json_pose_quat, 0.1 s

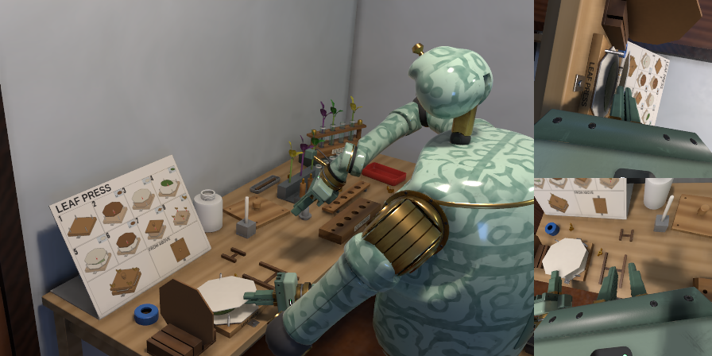R 481 -150 1019, 59 22 -77, 35 -94 0, 20. L 452 102 885, 89 41 -18, 20 1 98, 1. Base. Camera -243 1082 1759, 51 -75 -42, -82 -57 4
{"right": {"position": [0.481, -0.150, 1.019], "rotation": [0.058, -0.927, -0.168, -0.332], "gripper": 0.020}, "left": {"position": [0.452, 0.102, 0.885], "rotation": [0.322, 0.439, 0.632, 0.552], "gripper": 0.001}, "base": [0.000, 0.000, 0.000]}

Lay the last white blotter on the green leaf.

{"left": {"position": [0.451, 0.103, 0.876], "rotation": [0.320, 0.441, 0.632, 0.551], "gripper": 0.000}}
